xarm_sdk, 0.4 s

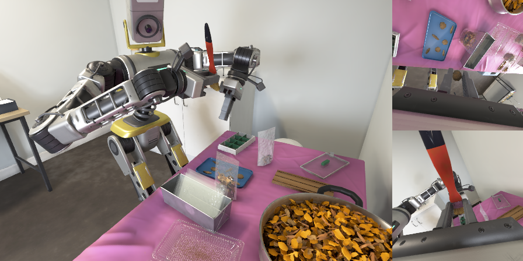R 441 -83 386, 5 100 -7, 97 -7 -25, 25. L 428 4 233, -4 -47 -88, 29 -85 44, 23. Base. Camera 845 -591 520, -62 66 -42, 74 67 -4
right.set_servo_cartesian([441.1, -83.5, 386.2, -106.7, -75.0, 13.2])
right.set_gripper_position(192)
left.set_servo_cartesian([427.9, 3.6, 233.2, 153.6, 9.6, 14.1])
left.set_gripper_position(175)
base.move(0.0, 0.0, 0.0)

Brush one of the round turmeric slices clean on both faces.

right.set_servo_cartesian([436.1, -44.2, 365.9, -105.9, -74.6, 12.0])
right.set_gripper_position(117)
left.set_servo_cartesian([454.8, 7.7, 294.2, 146.4, 16.7, 19.5])
left.set_gripper_position(165)
base.move(0.1, 0.0, 0.0)
